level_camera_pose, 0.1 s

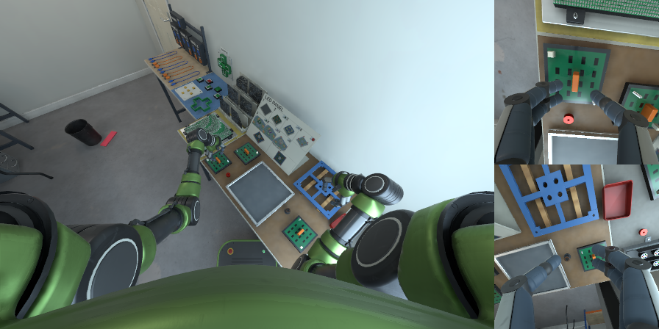R 350 666 234, 0 100 0, 47 0 -88, 46, tips 0 -32 145, 12 31 147, -12 31 147. L -179 825 535, 0 100 0, 77 0 64, 41, tips 0 29 146, 12 -28 147, -12 -28 147. Base. Head 0 60. Camera 1756, 0 87 50, 100 0 0
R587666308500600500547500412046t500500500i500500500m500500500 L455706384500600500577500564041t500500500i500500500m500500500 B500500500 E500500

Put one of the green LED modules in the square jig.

L455712384500600500577500564030t500495500i500504500m500504500
